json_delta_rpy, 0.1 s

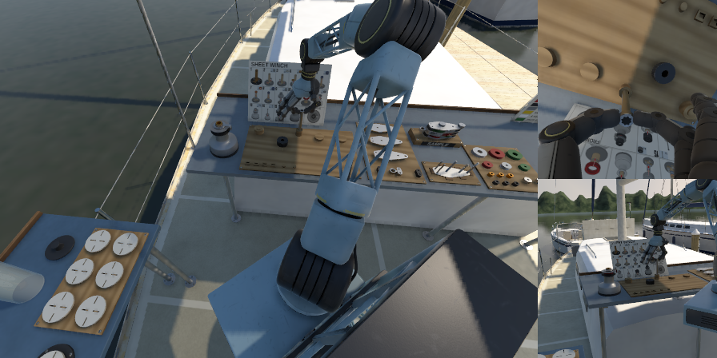R 649 -465 136, 2 3 -100, 41 91 4, 16, tips 0 -22 157, 30 106 171, 0 17 160, -30 107 171. Base. Camera 2 161 771, 50 -34 -79, -56 -83 0

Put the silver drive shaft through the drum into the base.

{"arm": {"position": {"x": 1.5, "y": 1.5, "z": 13.1}, "grip": 0.00, "index": {"index_x": 0.0, "index_y": -2.2, "index_z": 0.5}}}
